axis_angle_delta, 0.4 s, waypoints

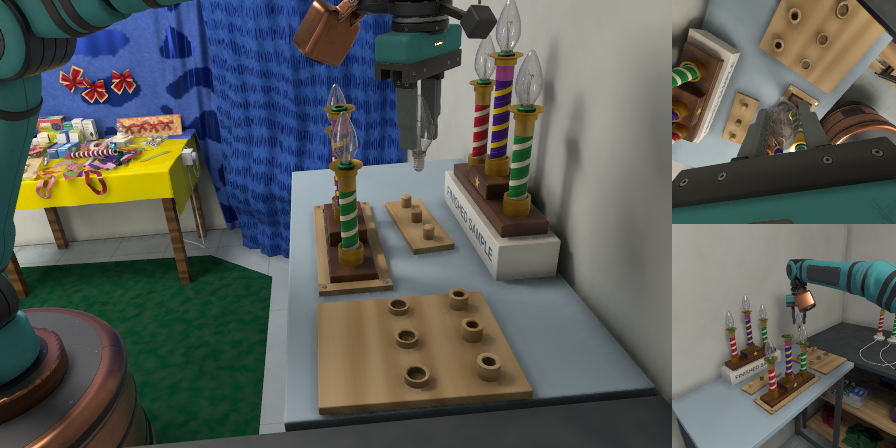R 884 -293 238, 0 0 -100, -73 -69 0, 35. Camera 739 -896 430, 5 89 -45, 99 -9 -6

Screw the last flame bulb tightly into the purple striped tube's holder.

position: -5.5 11.8 5.3; rotation: 0.00 0.00 1.00 19.8; gripper: 3.2
